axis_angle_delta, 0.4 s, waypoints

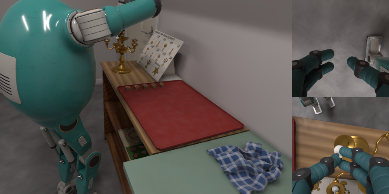R 434 29 1094, -10 9 -99, 35 94 5, 0, tips 0 -6 144, 12 7 146, -12 3 145. L 131 330 428, 1 0 -100, 0 -100 0, 20, tips 0 19 146, 12 -18 147, -12 -18 147. Base. Camera -451 -794 1314, 74 48 -48, 58 -81 8

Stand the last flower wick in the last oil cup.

right position: 0.3 1.2 -1.6; rotation: 0.62 -0.79 0.04 0.4; thumb: 0.0 0.5 -0.3; index: 0.0 -0.8 -0.4; middle: 0.0 -0.3 -0.2
left position: 0.0 0.0 0.0; gripper: 2.0; thumb: 0.0 0.0 0.0; index: 0.0 0.0 0.0; middle: 0.0 0.0 0.0
base: 0.0 0.0 0.0
